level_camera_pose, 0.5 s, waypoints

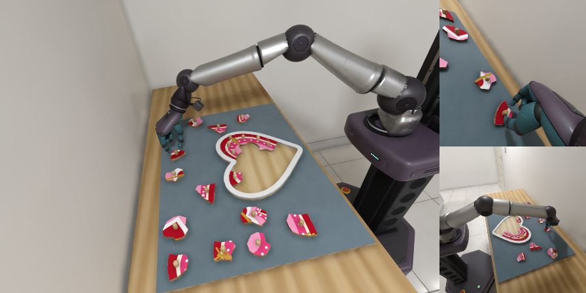R -220 509 621, 0 100 0, -82 0 -57, 15, tips 15 26 125, 15 68 126, 7 43 74, -10 40 66, -22 39 59. Base. Camera 561, -7 64 76, 99 11 0
R445627405500600500418500443015t500500500i500500500m500500500r500500500l500500500 B500500500

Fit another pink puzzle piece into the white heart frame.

R445631405500600500418500443005t500506500i500493500m499500500
